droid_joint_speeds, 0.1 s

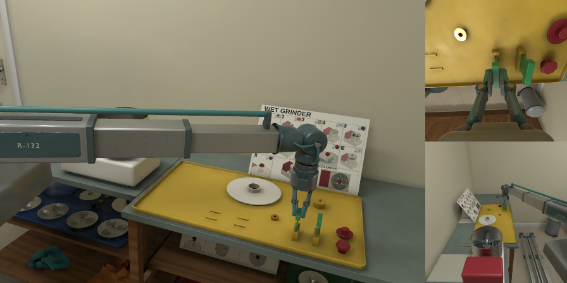R joints -18 88 204 210 0 -88 -59, 880 276 93, 1 0 -100, 98 -21 1, 12. Torso joints 636. Base. Camera 722 -640 654, -11 92 -37, 99 14 5

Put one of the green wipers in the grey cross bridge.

[-0.02, 0.22, -0.009, -0.009, 0.00, -0.21, 0.02, 1.00, 0.000, 0.000, 0.000, 0.00]
